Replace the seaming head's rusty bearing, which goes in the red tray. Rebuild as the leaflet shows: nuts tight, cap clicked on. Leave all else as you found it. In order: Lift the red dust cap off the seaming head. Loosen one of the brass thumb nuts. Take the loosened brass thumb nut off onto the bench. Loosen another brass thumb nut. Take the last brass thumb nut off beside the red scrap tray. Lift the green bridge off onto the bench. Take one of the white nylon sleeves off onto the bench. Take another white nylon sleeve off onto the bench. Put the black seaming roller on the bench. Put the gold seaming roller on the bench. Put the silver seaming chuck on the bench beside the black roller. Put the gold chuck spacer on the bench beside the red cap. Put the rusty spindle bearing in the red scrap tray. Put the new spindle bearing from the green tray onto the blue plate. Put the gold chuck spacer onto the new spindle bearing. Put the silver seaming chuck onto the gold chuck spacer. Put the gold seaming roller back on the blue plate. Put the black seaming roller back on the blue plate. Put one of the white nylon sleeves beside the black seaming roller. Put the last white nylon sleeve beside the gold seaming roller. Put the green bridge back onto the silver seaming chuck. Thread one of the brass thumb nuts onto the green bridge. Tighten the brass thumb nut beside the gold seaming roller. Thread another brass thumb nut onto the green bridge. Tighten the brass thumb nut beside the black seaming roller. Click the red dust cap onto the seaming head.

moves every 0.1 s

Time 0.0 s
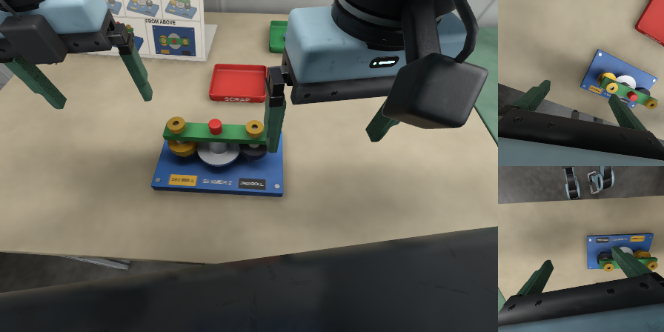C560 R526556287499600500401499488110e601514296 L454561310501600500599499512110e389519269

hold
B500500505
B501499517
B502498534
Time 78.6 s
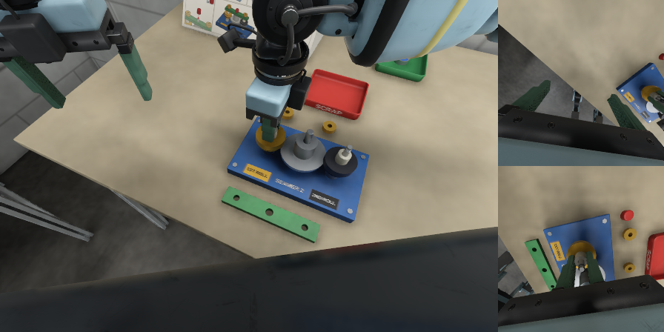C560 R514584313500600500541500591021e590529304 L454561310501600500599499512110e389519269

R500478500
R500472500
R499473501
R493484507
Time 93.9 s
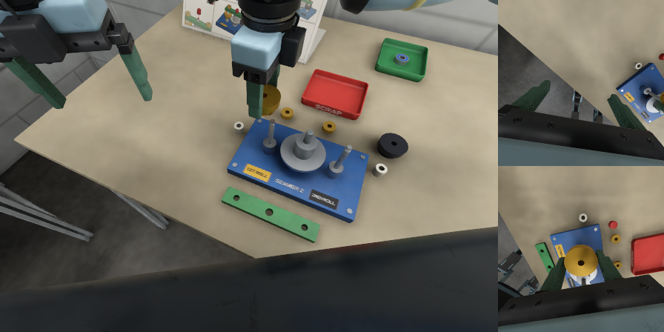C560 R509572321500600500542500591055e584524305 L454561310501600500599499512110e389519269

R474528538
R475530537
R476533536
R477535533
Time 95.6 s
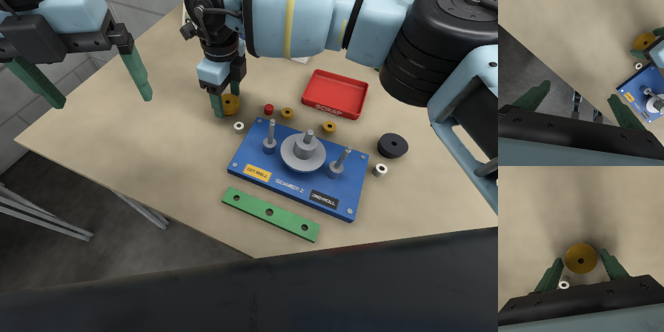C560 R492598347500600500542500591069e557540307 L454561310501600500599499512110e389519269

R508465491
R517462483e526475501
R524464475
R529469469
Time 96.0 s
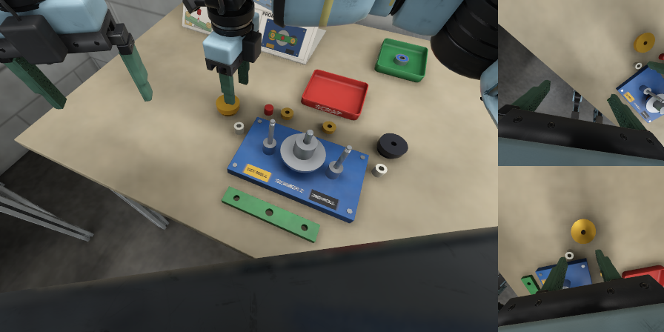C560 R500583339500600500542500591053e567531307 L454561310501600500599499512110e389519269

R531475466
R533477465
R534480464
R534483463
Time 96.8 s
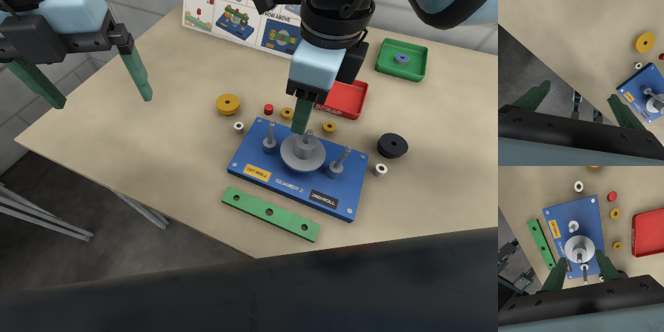C560 R527571309500600501542499591053e602523299 L454561310501600500599499512110e389519269

R512526486
R504538496
R501536500
R500526500
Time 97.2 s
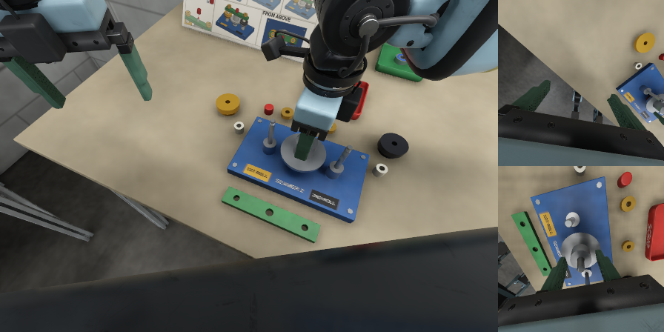C560 R529584306500600500542500591053e605530298 L454561310501600500599499512110e389519269

R500514499
hold
hold
R500500500500500500472
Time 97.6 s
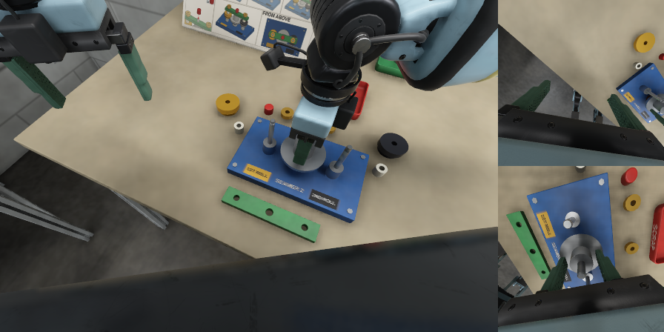C560 R529587306500600500542500591051e605532299 L454561310501600500599499512110e389519269

hold
hold
hold
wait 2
R500485500
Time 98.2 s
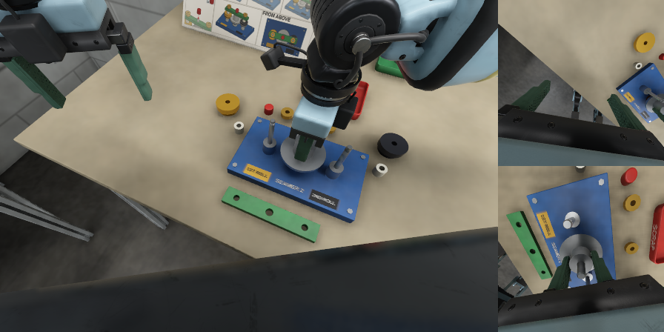C560 R529587306500600500542500591038e605532298 L454561310501600500599499512110e389519269

R500469500e500481497
R499455500
R501450500
R511457499
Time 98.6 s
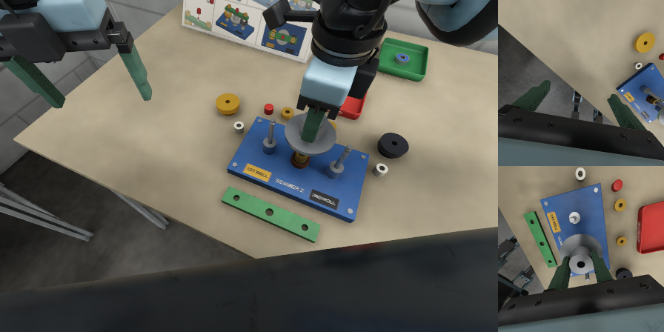C560 R530570306500600500542500591038e605523297 L454560310501600500599499512110e389519269

R525471497
R539489495
R548503494
R550513494e544513469
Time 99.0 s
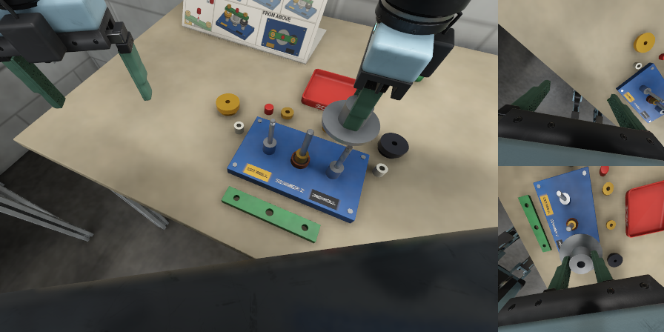C560 R545565304500600500542500591038e619523288 L454560310501600500599499512110e389519269

R549518494e542516466
R547521494e538517464
R547524494
R546524494
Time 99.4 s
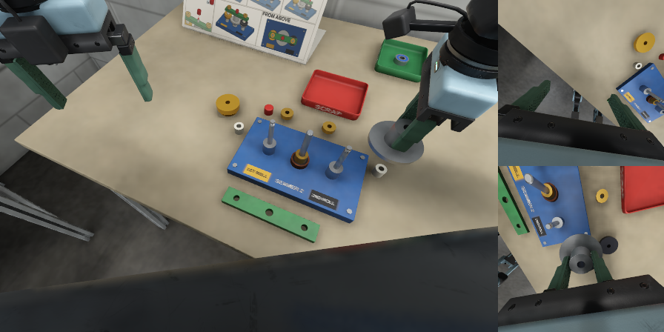C560 R566575302500600501542499591038e636532272 L454561310501600500599499512110e389519269

R544526494
R543529494
R541531494499501500500
R534531495
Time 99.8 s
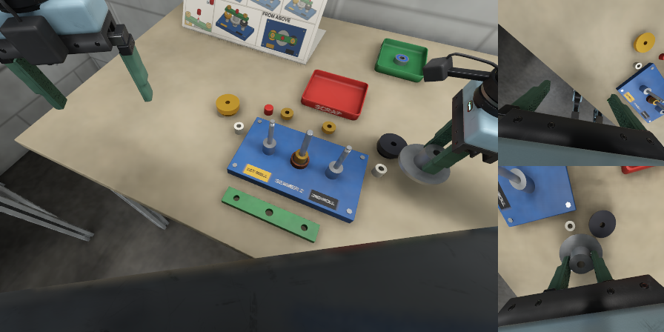C560 R585588299500600500542500591038e646539254 L454561310501600500599499512110e389519269

R525529497500500500500
R513521498
R505512499
R500505500
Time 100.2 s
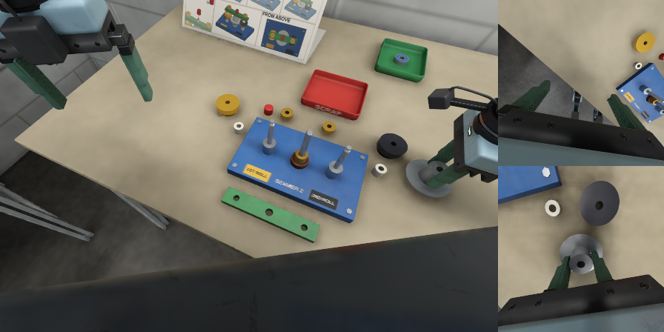C560 R592599298500600500542500591038e648541247 L454561310501600500599499512110e389519269

R499504500500500500514
hold
R500501500
hold
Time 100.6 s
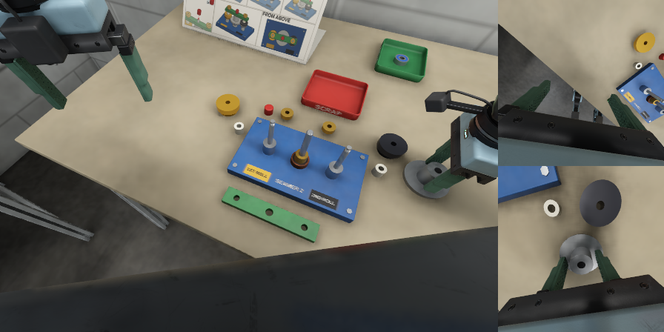C560 R592600298500600500542500591052e649541247 L454561310501600500599499512110e389519269

hold
hold
R500485500
R498469500500500500488
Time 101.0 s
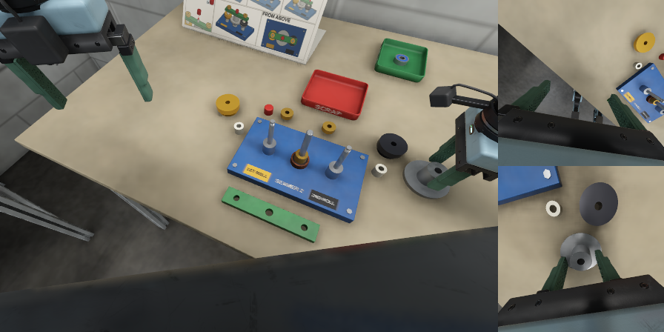C560 R592595298500600500542500591050e648541247 L454561310501600500599499512110e389519269

R488463501
R477464503
R467469505e487487534 Le500501500
R460474506
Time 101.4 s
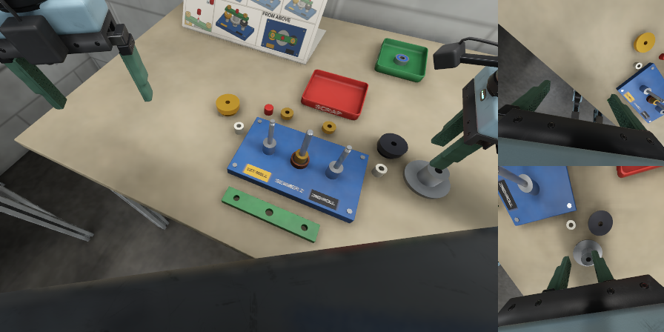C560 R581580300500600500542500591040e645537256 L454561310501600500599499512110e389519269

R457477506
R455480505
R454483505
R452484506e467483539
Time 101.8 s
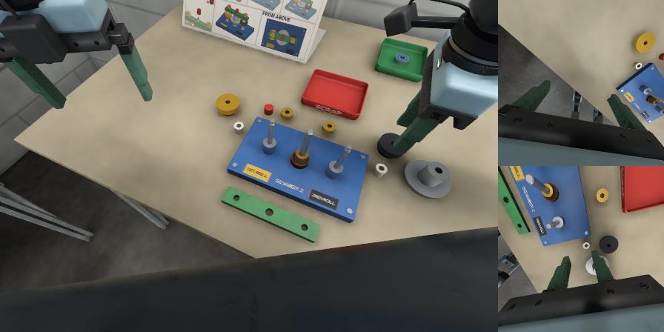C560 R561572302500600500542500591040e634531275 L454561310501600500599499512110e389519269

R452487506e464483536
R453490506e462486533
R452494506e459489531
R452498506e458491528
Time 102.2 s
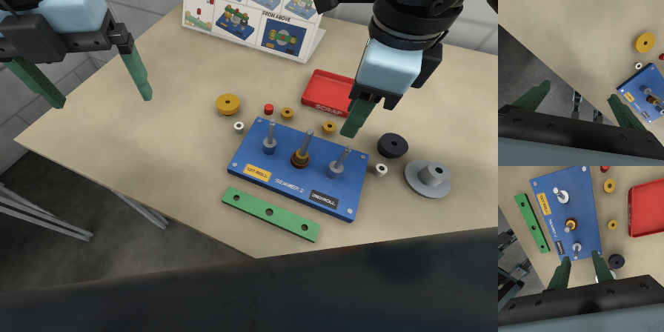C560 R540568305500600499542500591040e617524290 L454561310501600500599499512110e389519269

R460508505501500500500
R470519504
R485531502
R496538500
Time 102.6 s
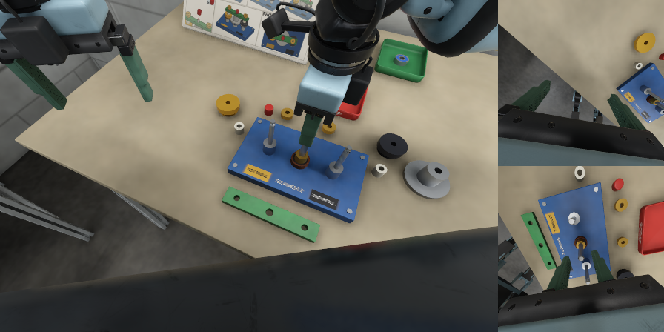C560 R529578307501600500542500591040e605526298 L454561310501600500599499512110e389519269

R501541499
R501539500
R500530500e501513501
R500520500e499508501
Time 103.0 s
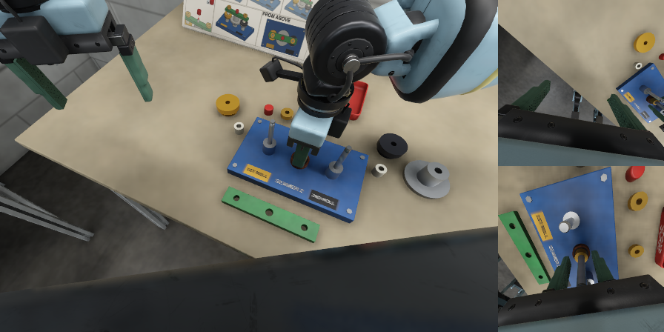C560 R529593306500600500542500591040e605534299 L454561310501600500599499512110e389519269

R500509500e501503500
hold
R500500501
R500501500500500500472
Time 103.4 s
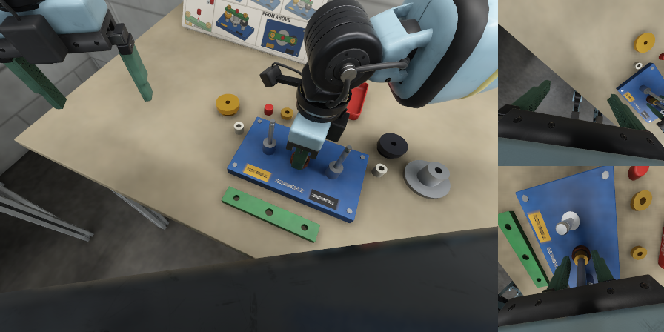C560 R529594307500600500542500591038e605535299 L454561310501600500599499512110e389519269

R500500500
R500500500
hold
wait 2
R500489500
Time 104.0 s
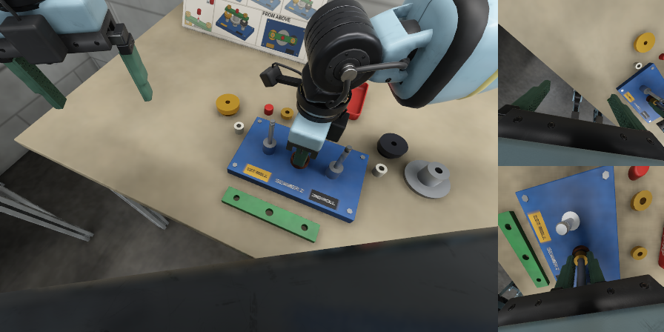C560 R529594306500600500542500591023e605535299 L454561310501600500599499512110e389519269

R500476500
R500466500
R500461500
R500461500
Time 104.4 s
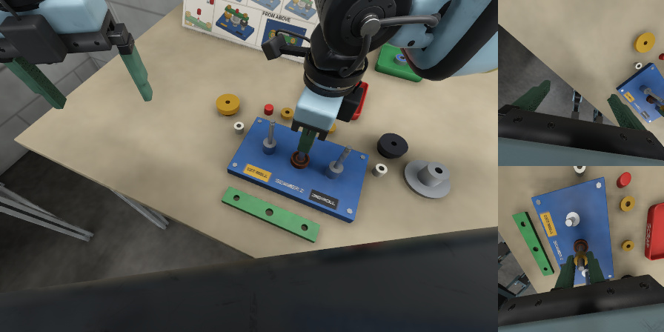C560 R529581307500600500542500591023e606529298 L454561310501600500599499512110e389519269

R499465501e496481498
R494476508e492486501
R488489517e486493505
R482504526e480501509
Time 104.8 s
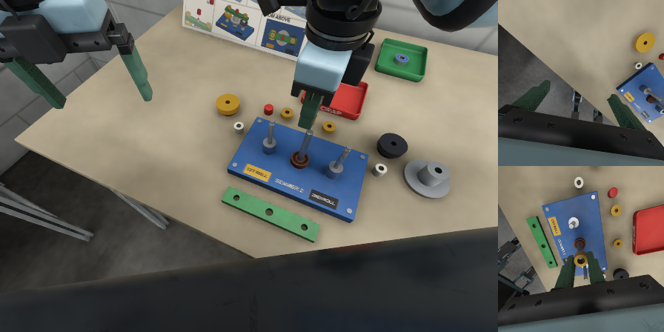C560 R527570310500600500542500591023e602523299 L454561310501600500599499512110e389519269

R479515533
R477521535
R477524534
R478528533
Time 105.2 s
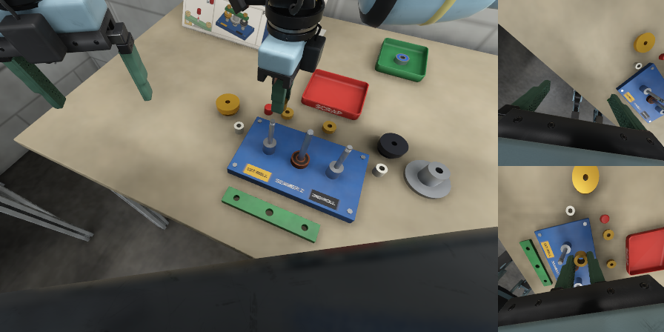C560 R517578325500600499542500591023e590528304 L454561310501600500599499512110e389519269

R479530533
R480531532
R481532529
R485533523
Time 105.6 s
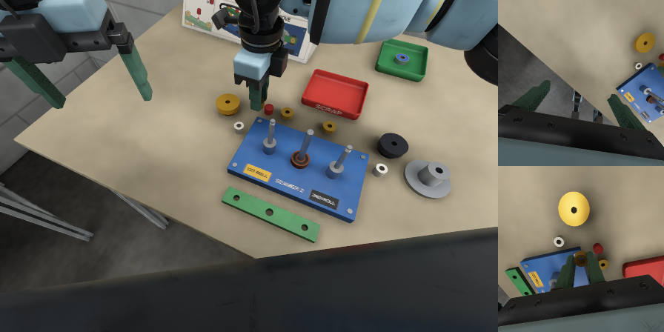C560 R508591338500600499542501591023e578535307 L454561310501600500599499512110e389519269

R489531516
R494523509
R498513503
R500507500
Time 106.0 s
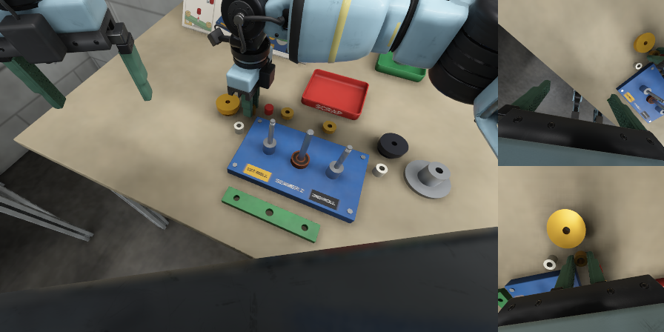C560 R505601343500600500542500591023e573541308 L454561310501600500599499512110e389519269

R501506499500500500515
R501503500
hold
hold
hold
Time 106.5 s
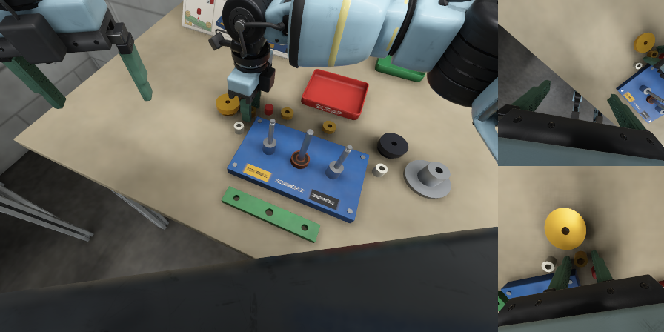C560 R506602343500600500542500591038e573541308 L454561310501600500599499512110e389519269

hold
R500490500
R500479499500502500514e502485499
R504469492502510503500
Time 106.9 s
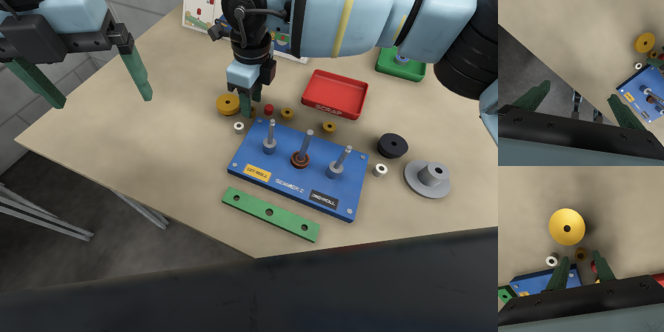C560 R506596342499600501545500589050e574539308 L454561310501600500599499512110e389519269

R508464484504519506500
R514465478506528508500
R517469473508535508500
R518473471509538508500
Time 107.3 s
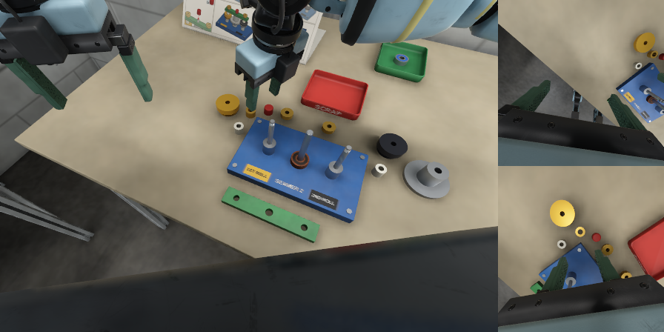C560 R512582332491599514580499560052e589531305 L454561310501600500599499512110e389519269

R519477471510539507500
R520480471512539505500
R521482471513538503500e512478491
R523484471513539501500
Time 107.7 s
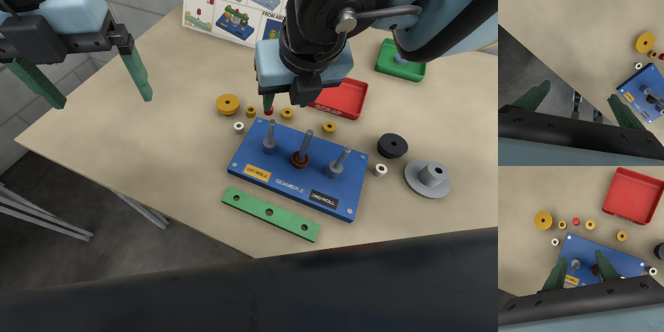C560 R521573319498593536600500507052e599522300 L454561310501600500599499512110e389519269

R525486469513541499500
R522491472512536498500
R516500480509526498500e483483500
R510504488505516498500e488487500
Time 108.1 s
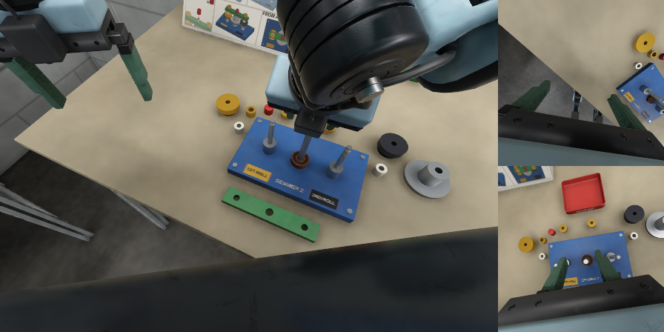C560 R529571309518587546592501461052e594515299 L454561310501600500599499512110e389519269

Re493494500
R501501499500502499500
hold
hold
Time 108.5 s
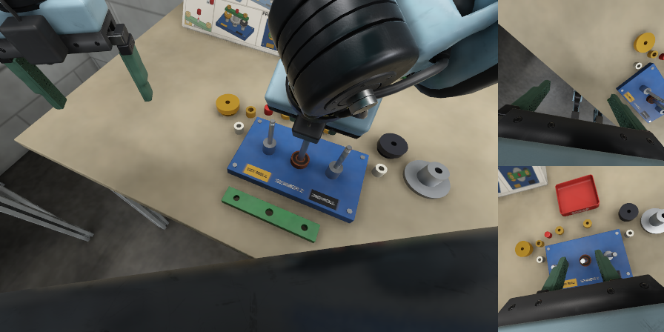C560 R530571308521586546591500458052e592513299 L454561310501600500599499512110e389519269

R500511499
R500523499
R501533500
R501539500
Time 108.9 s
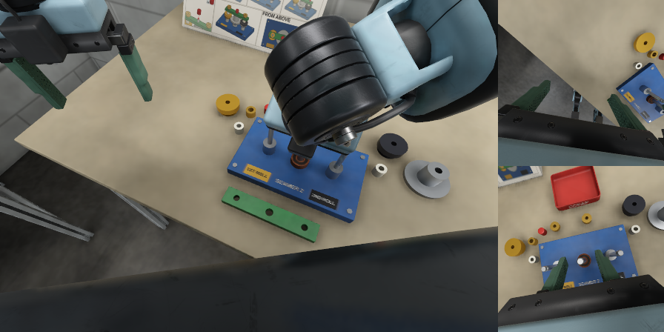C560 R530582308521586545590500457052e591518301 L454561310501600500599499512110e389519269

R500539500e494520507
R500533500
R500524500
R500516499
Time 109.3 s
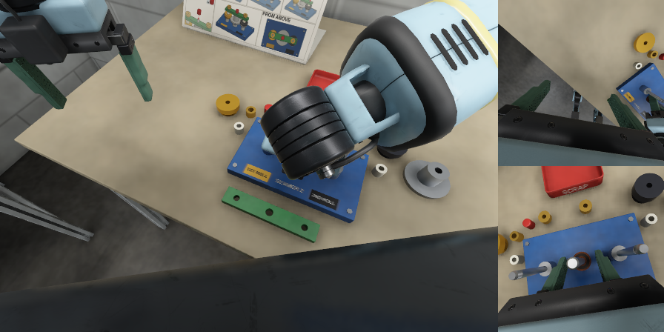C560 R530595308521587545590500457052e589526304 L454561310501600500599499512110e389519269

R500508500
hold
hold
R500499500500500500472
R500500500
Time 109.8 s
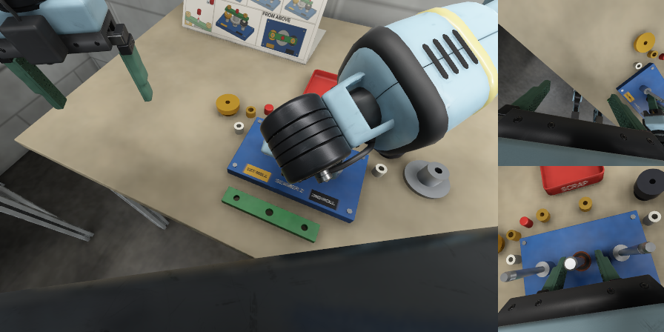C560 R530596308521587545591500458045e589528304 L454561310501600500599499512110e389519269

hold
hold
hold
hold
R500488500
